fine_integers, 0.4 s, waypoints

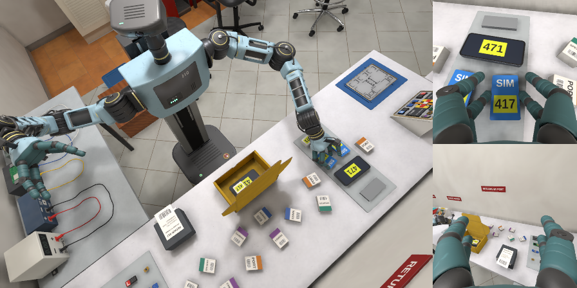R 317 -434 483, 91 37 -19, 37 -93 -5, 112, tips 19 -66 131, 19 66 131, -19 66 131, -19 -66 131. L 677 330 37, 67 9 -73, 14 -99 0, 64, tips 19 40 131, 19 -40 131, -19 -30 133, -19 32 133. Base. Camera 741 -168 962, -42 17 -89, 59 79 -13
31691,-43449,48252,-22031,-3724,-17981,11170,1859,-6584,13116,1857,6568,13122,-1857,6568,13122,-1857,-6568,13122,67675,33007,3719,-28729,-1961,-11236,6369,1856,4001,13129,1857,-3988,13099,-1857,-2990,13265,-1857,3153,13281,0,0,0

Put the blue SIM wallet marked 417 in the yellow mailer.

31664,-43436,48268,-22025,-3737,-18002,11170,1859,-6583,13117,1857,6567,13123,-1857,6567,13123,-1857,-6567,13123,64116,29862,9936,-28864,-1713,-11345,6336,1856,4033,13128,1857,-4013,13098,-1857,-1734,13050,-1857,1977,13133,1,2,0
